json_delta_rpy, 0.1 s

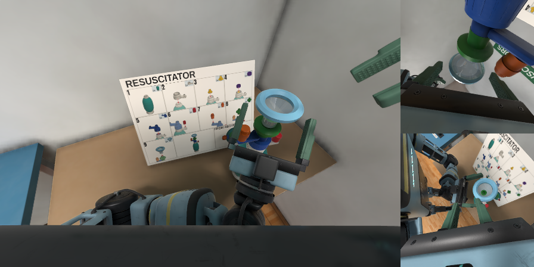R 350 -209 433, 3 59 -80, 100 -4 1, 37. L 392 -144 325, 79 -29 53, 35 94 -1, 110. Base. Camera 195 0 542, 59 0 -81, 0 -100 0

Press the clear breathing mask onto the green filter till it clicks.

{"left": {"position": {"x": -13.3, "y": 5.5, "z": -1.9}}}
